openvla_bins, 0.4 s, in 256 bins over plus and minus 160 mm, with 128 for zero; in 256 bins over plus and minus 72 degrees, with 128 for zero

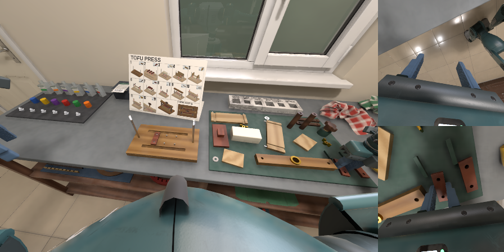R 598 157 489, 0 70 72, 96 21 -21, 23. L -452 48 315, 0 70 71, 73 49 -48, 76. Base. Camera 482, 0 -69 -72

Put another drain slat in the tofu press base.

126 119 119 128 128 128 0 128 128 128 128 128 128 175 128 128 128
